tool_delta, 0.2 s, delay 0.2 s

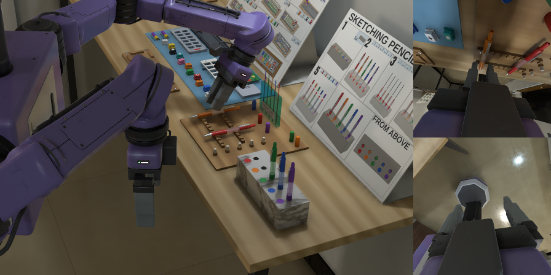R -80 707 866, 0 100 0, -2 0 -100, 94. L 37 901 1489, -46 87 -20, 39 0 -92, 22. Base. Camera 953, 1 56 83, 100 -2 0

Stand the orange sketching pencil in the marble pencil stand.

R500500500 L513500522500500500500 B500500500
